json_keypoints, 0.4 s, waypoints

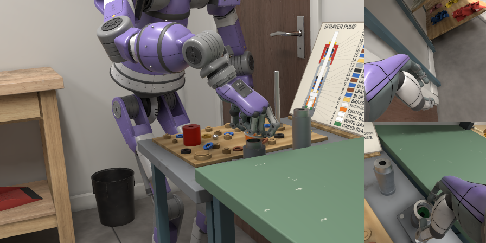R 649 -247 845, -19 23 -96, 97 19 -15, 25, tips 16 19 106, 17 75 108, 6 44 64, -10 42 57. L 197 277 434, 0 0 -100, -100 1 0, 34, tips 15 -22 124, 21 -72 125, 4 -71 126, -12 -72 122. Base. Camera 1365 -990 1121, -78 59 -22, 62 78 -7
{"right": {"points": [671.3, -274.1, 960.1, 626.8, -251.1, 848.7, 670.7, -242.4, 842.2], "thumb": [16.4, 19.2, 106.4], "index": [16.6, 75.0, 107.5], "middle": [6.2, 43.9, 63.8], "ring": [-9.9, 41.6, 56.6]}, "left": {"points": [197.5, 276.6, 554.3, 170.2, 276.8, 434.4, 224.4, 276.5, 434.3], "thumb": [15.2, -22.3, 124.4], "index": [21.0, -71.8, 125.3], "middle": [4.1, -71.4, 125.6], "ring": [-12.4, -72.1, 121.6]}, "base": [0.0, 0.0, 0.000]}

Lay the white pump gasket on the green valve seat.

{"right": {"points": [672.2, -274.8, 953.7, 635.3, -250.6, 841.0, 665.0, -244.7, 836.7], "thumb": [17.0, 23.8, 105.4], "index": [17.3, 69.8, 106.1], "middle": [6.2, 44.7, 63.2], "ring": [-9.9, 42.3, 55.9]}, "left": {"points": [197.1, 276.3, 554.6, 169.9, 276.6, 434.6, 224.3, 276.2, 434.6], "thumb": [14.8, -22.5, 124.9], "index": [20.9, -71.2, 125.4], "middle": [4.1, -71.5, 125.6], "ring": [-12.5, -72.5, 121.7]}, "base": [-0.1, 0.0, 0.000]}
